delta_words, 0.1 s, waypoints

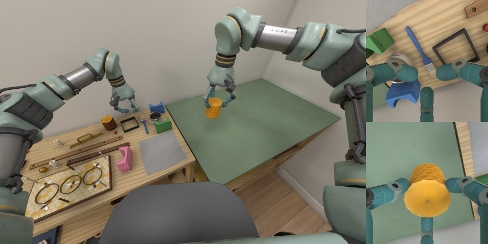R 130 301 408, -1 100 0, -90 -1 43, 56, tips 0 -34 146, 30 18 146, -34 20 146. L -262 400 477, 6 100 3, -89 7 -46, 26, tips 0 21 133, 18 -11 132, -18 -11 133. Base. Head -4 45. Camera 548, -1 71 70, 100 1 0

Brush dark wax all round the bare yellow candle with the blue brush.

R left 9 up 5 near 5 tipaway 0 close 15t500516495i480490493m522488492 L left 9 up 1 near 4 tipright 1 close 1t500500500i500500500m500500500 B504480471 E504500
